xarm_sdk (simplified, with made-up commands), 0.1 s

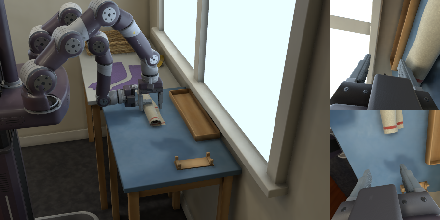R 475 -50 156, 1 0 -100, 100 1 1, 70. L 515 190 86, 100 1 -1, -1 1 -100, 68. Base. Camera 199 -1507 989, 20 84 -50, 98 -22 1
right.set_servo_cartesian([474.8, -50.2, 156.3, 179.3, -0.1, 90.6])
right.set_gripper_position(636)
left.set_servo_cartesian([515.0, 189.6, 85.9, -90.6, 0.5, -89.7])
left.set_gripper_position(618)
base.move(0.0, 0.0, 0.0)

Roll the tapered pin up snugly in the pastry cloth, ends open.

right.set_servo_cartesian([476.7, -49.9, 155.3, 179.5, -0.1, 90.6])
left.set_servo_cartesian([559.8, 190.1, 81.8, -89.1, 0.2, -89.6])
left.set_gripper_position(648)
base.move(0.0, -0.2, 0.0)
